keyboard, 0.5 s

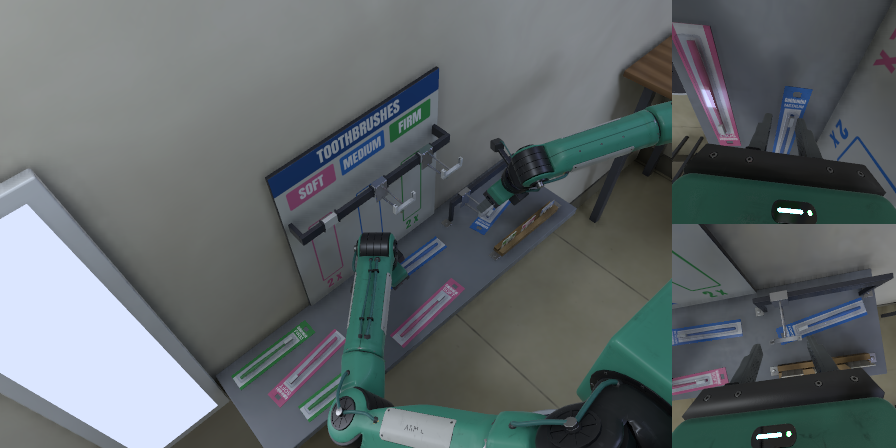R 259 1080 848, -25 91 32, 78 0 62, 66. L -6 1161 690, 13 97 22, -60 -10 80, 35. Base. Camera 1217, -10 80 60, 99 13 0

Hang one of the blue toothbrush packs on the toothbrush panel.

L> d6 f22 w29 j1 x3
